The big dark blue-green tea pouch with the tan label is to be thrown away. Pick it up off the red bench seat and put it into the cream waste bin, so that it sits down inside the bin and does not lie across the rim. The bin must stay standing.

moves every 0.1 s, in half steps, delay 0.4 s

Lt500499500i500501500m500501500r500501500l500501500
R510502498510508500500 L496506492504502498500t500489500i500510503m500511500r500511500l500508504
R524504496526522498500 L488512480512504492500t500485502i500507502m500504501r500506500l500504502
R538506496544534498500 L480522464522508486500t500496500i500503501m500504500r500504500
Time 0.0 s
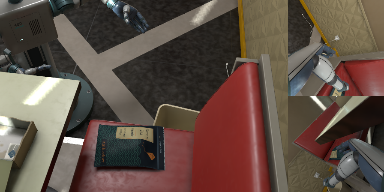C553 R404743459596512524523513404093t515490622i521603619m504605623r487605619l472602598e274703470 L495717511539516409430441460093t515510622i521397619m504395623r487394619l472398598e462740616

R546506496556546497500 L472530450532512480500t500498500i500503501m500504500r500503500
R546500496564554499500 L461540438540516474500t501482499i500509502m500506500r500504500l500503502
R542494500566558499500 L451548428546520468500t500499500i500503501m500504500l500499500
R532486504568562501500 L441554421550524464500t500486500i500508502m500504500l500503501
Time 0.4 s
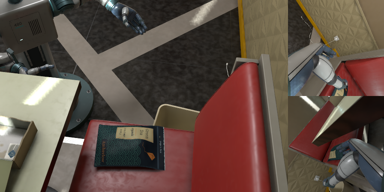C553 R408744457598509515513526404093t515490622i521603619m504605623r487605619l472602598e280699470 L494719508538520410427447458082t515499623i521404621m504401623r487402620l472404601e463738615

R518478506568562503500 L437558419552526462500t499509499i500497499m500500499
R500466512564562503500 L433562421552526458500
R482456516560558505500 L433564423552528458500l501502501
R462446518552554508500 L433566425552528458500
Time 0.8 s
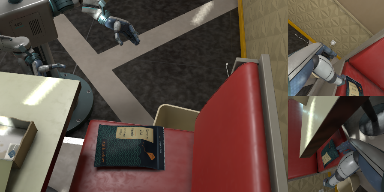C553 R417744455597510478477567429093t515490622i521603619m504605623r487605619l472602598e301685473 L484729494533540415413478456069t515492623i521409622m504406623r488405620l472404601e467726606

R444438521544548510500 L431568425550528456500e473446376
R428430525536542512500 L429570425548530456500l500499500
R418426527530536514500e464492516 L429572427548530456500
R410428529522528514500e460506496 L431570431546528456500
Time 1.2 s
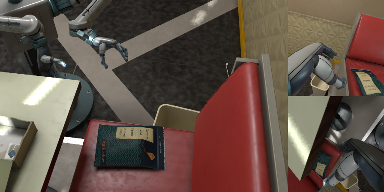C553 R415736457579531447454587482093t515490622i521603619m504605623r487605619l472602598e310680478 L470744477533562428406521475077t514498622i521407622m504406622r488406620l472407602e467710585

R408432525516524514500e458514490 L433566433542526458500
R414440521510518512500e462510496 L441558441536522462500
R428450517506514510500e468508500 L452546452528518470500
R452468510502508508500e480504500 L462534464520514478500
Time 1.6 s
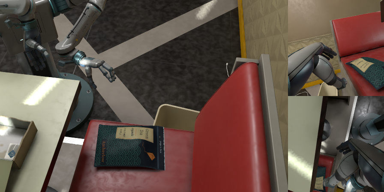C553 R399722463557553437446582519093t515490622i521603619m504605623r487605619l472602598e305677482 L456760462542572445417555509077t515499622i521406622m504406622r488406620l473406602e459700557

R478486502500504504500e492502500 L472524474514510484500
L484514484508504490500
L494506494
hold
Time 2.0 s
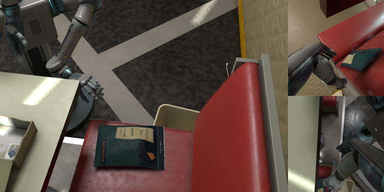C553 R383711468546561436443576531093t515490622i521603619m504605623r487605619l472602598e297679481 L445770451553572455436569534077t515499622i521406622m504406622r488406620l472406602e445699535

hold
L506506486
L512512470
L518520454
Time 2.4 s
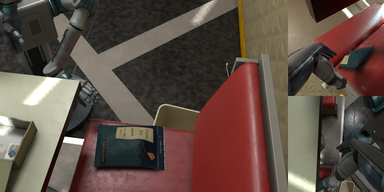C553 R380709468544562435442575532093t515490622i521603619m504605623r487605619l472602598e295679481 L441774447557570458443571542077t515499622i521406622m504406622r488406620l472406602e440701529

L521524442
L525530432
L527530428e498558472
L529530426e498562474
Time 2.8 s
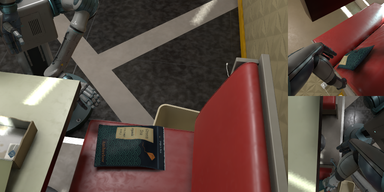C553 R380709468544562435442575532093t515490622i521603619m504605623r487605619l472602598e295679481 L443776443557570458443571541077t515499622i521406622m504406622r488406620l472406602e440703528

L529530428
L531524438
L534516450500502500500
L536510462
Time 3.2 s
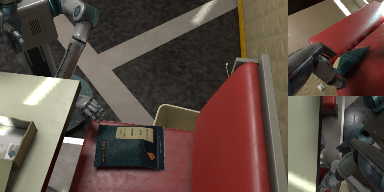C553 R380709468544562435442575532093t515490622i521603619m504605623r487605619l472602598e295679481 L449782428557571459443571541077t515499622i521406622m504406622r488406620l472406602e440713522

L532506470
L526504478
L522504484
L516504490t501501500
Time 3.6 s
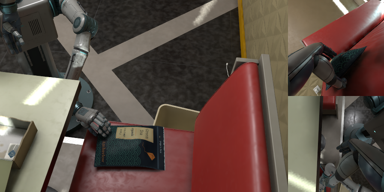C553 R380709468544562435442575532093t515490622i521603619m504605623r487605619l472602598e295679481 L455787417557571459443571542077t515499622i521406622m504406622r488406620l472406602e438724518

hold
Lt501502500
hold
Lt500496500i500505501m500506500r500504500l500504502
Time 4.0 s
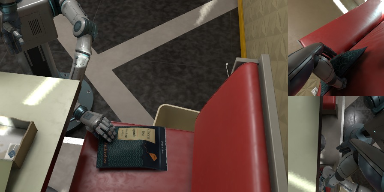C553 R380709468544562435442575532093t515490622i521603619m504605623r487605619l472602598e295679481 L461787411557571458443570542077t515498622i521406622m504406622r488406620l472406602e437729517

L500502500
L498500502i500505501m500506500r500504500
L496498502t500497500i500505500m500505500r500504500l500504501
L496500504t500497500i500505500m500505500r500504500l500504501
L496502504t500497500i500504500m500505500r500504500
L496504502t500497500i500505500m500505500r500504500l500499500
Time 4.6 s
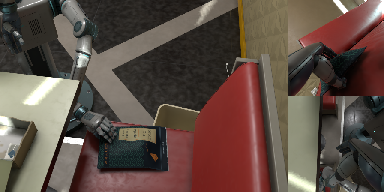C553 R380709468544562435442575532093t515490622i521603619m504605623r487605619l472602598e295679481 L462788411557571458443570542071t515496622i521410623m504410622r488408620l473409603e437729517

Lt500497500i500506500m500505500r500504500
L496504502t500497500m500505500r500504500l500499500
L496502504t500497500i500505500m500505500r500505500l500503501
L496502504t500496500i500505500m500504500r500505500l500504501
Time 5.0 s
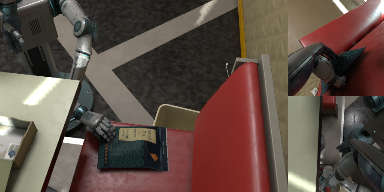C553 R380709468544562435442575532093t515490622i521603619m504605623r487605619l472602598e295679481 L461788412557571458443571542061t515492622i521416623m504416623r488413620l473413605e437729517

L498504502t500496500i500505500m500504500r500505500l500504501
L498504502t500496500i500505500m500504500r500505500l500503501
L496504502t500496500i500505500m500504500r500505500l500501500
L496502502t500496500i500505500m500504500r500506500l500501500
